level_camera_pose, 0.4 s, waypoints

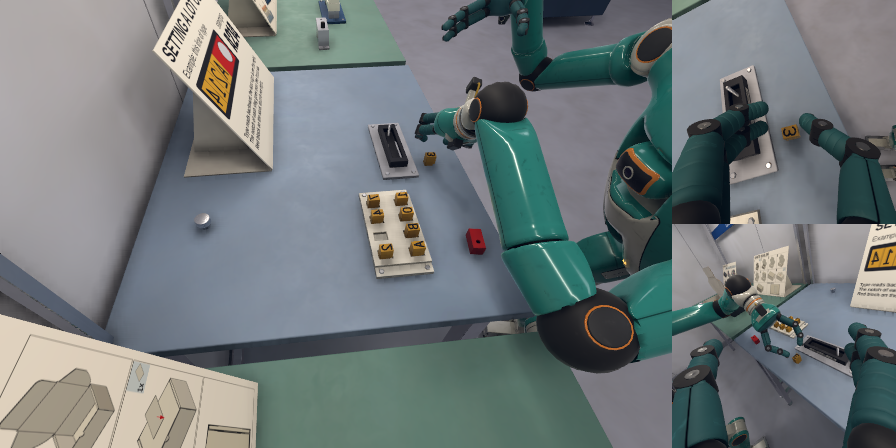R 298 264 729, -55 23 -80, -77 23 60, 126, tips 0 -75 146, 12 74 147, -12 74 147. L 216 422 590, -6 70 71, 94 27 -19, 32, tips 0 25 145, 12 -24 146, -12 -25 147. Base. Camera 495, 0 77 64, 100 0 0
R574566432445523420423523560126t500500500i500500500m500500500 L554605398494570571594527481032t500500500i500500500m500500500 B500500500

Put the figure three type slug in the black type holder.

L554616397493570571595527482031m500499500
